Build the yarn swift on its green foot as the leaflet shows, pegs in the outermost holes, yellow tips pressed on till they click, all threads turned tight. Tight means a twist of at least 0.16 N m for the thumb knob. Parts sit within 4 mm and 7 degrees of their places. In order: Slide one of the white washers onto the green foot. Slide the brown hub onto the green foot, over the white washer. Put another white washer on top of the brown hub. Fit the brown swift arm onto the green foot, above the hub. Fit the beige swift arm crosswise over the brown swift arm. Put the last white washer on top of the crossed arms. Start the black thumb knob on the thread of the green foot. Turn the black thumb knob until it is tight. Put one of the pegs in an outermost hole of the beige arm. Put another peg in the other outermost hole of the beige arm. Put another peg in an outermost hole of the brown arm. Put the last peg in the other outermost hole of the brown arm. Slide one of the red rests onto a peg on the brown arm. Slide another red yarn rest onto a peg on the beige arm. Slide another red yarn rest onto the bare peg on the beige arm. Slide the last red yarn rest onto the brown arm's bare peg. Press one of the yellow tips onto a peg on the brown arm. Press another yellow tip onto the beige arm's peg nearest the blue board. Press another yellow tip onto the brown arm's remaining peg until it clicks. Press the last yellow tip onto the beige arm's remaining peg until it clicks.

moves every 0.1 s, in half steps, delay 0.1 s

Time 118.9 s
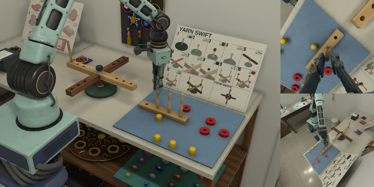C532 R517673540500600500465500594012e449553517

hold
hold
hold
hold
R500474502
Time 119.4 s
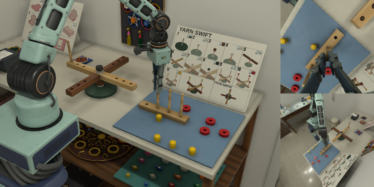C532 R517673540500600500465500594010e449553517

R496446504
R475426518
R450424535
R431432551
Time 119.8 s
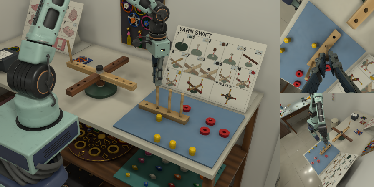C532 R515664541500600500465500594010e445549514

R424444557
R420454559
R420460559
R435480546
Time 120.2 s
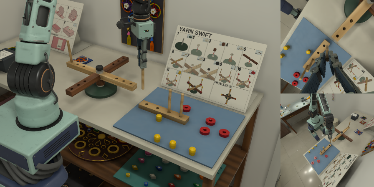C532 R499651553501600499465501594010e433543509

R458500531
R481508515
R494504506
hold
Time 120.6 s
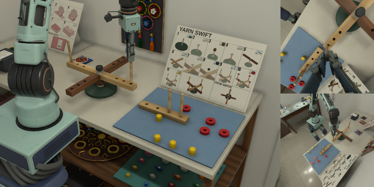C532 R489649560500600499465501594010e429542508

hold
hold
R498502502
R498506504
R498506506
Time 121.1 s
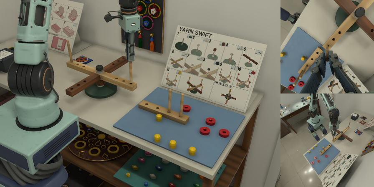C532 R489649560500600499465501594010e429542508

R498506506
R498508502502500500500
R498510500
R500508500
